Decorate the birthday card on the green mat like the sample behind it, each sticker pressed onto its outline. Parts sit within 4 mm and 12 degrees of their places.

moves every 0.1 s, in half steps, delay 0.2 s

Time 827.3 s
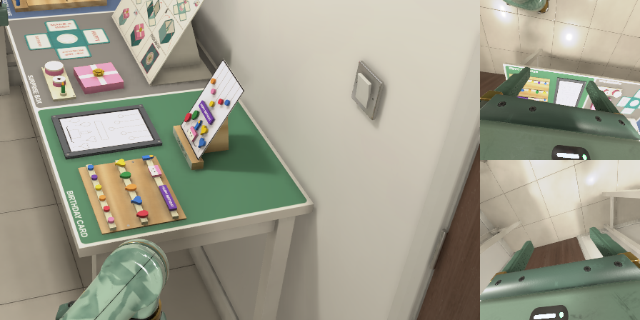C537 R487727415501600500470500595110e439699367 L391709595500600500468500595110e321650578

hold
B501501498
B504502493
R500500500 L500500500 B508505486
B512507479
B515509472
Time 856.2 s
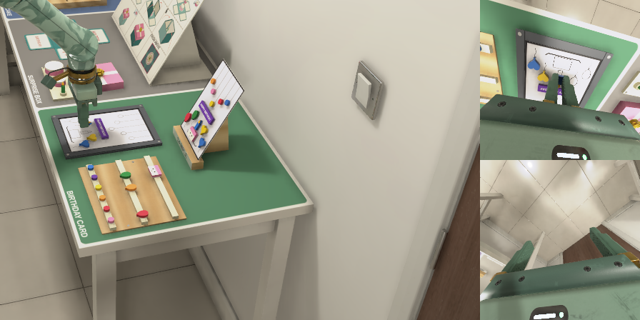C537 R485727376500600500514500599110e421699355 L431773637500600500462500592009e387668609

L500520500
L500518500
L498516501
L498512501
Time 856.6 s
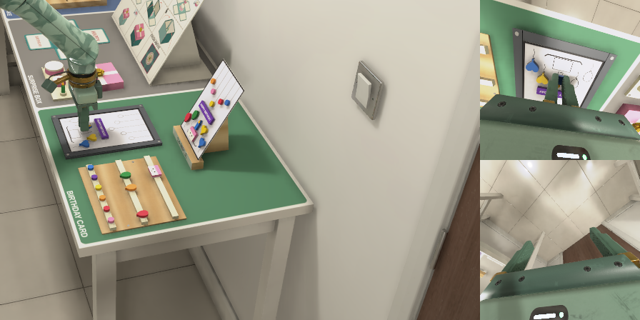C537 R485727376500600500514500599110e421699355 L431776637500600500462500592009e388670610

L500510500
L500510500
L500512500500500500500
hold
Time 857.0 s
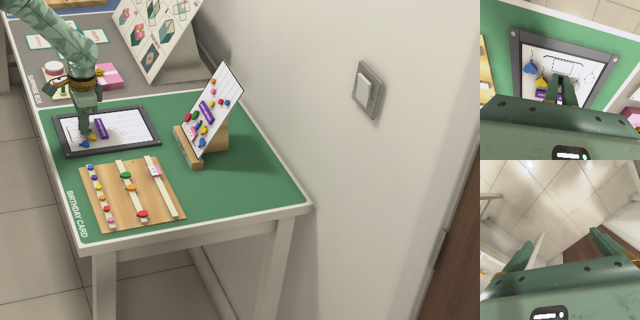C537 R485727376500600500514500599110e421699355 L431779637500600500462500592009e389671611

hold
L500512500498500501506
hold
hold
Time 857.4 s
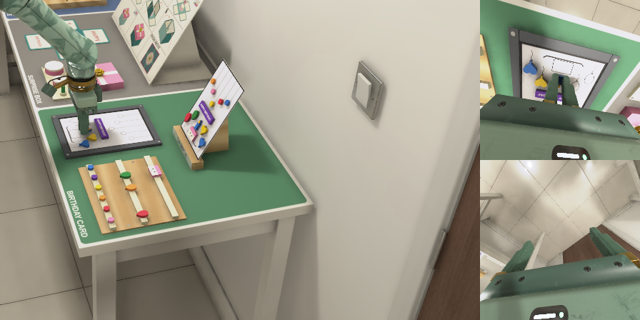C537 R485727376500600500514500599110e421699355 L431779637500600500462500592009e389671611

hold
hold
L500504500
L500502500
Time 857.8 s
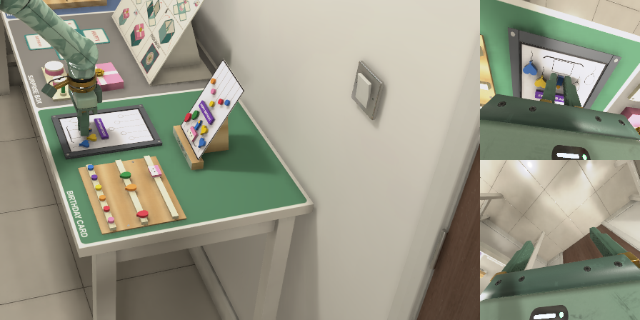C537 R485727376500600500514500599110e421699355 L431779637500600500462500592015e389672611

L500488500
L502470499
L517460489
L533462474
L554472459
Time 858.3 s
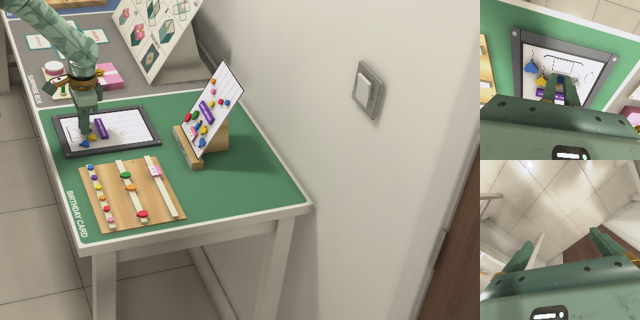C537 R485727376500600500514500599110e421699355 L431777637500600500462500592015e388670610

L572478449
L580484443
L579490441
L580496440
